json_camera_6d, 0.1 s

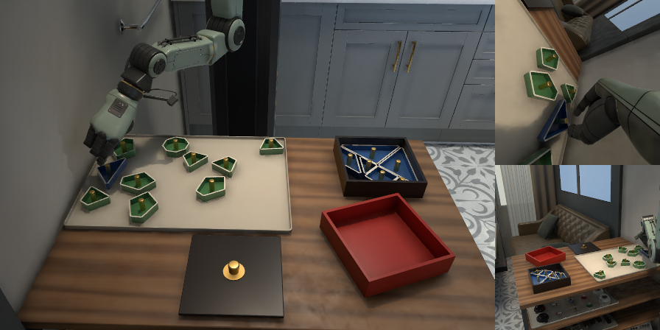R -360 -25 1058, -47 66 58, -21 56 -80, 11, tips 20 35 149, 21 77 150, 8 52 90, -13 48 80. Camera 707, 0 -79 -62
{"arm": {"position": [-0.360, -0.025, 1.058], "rotation": [0.856, 0.502, 0.127, -0.210, 0.560, -0.801], "gripper": 0.011, "thumb": [0.020, 0.035, 0.149], "index": [0.021, 0.077, 0.150], "middle": [0.008, 0.052, 0.090], "ring": [-0.013, 0.048, 0.080]}}

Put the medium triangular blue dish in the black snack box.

{"arm": {"position": [-0.360, -0.021, 1.061], "rotation": [0.856, 0.501, 0.126, -0.210, 0.560, -0.802], "gripper": 0.011, "thumb": [0.020, 0.035, 0.149], "index": [0.021, 0.077, 0.150], "middle": [0.008, 0.052, 0.090], "ring": [-0.013, 0.048, 0.079]}}
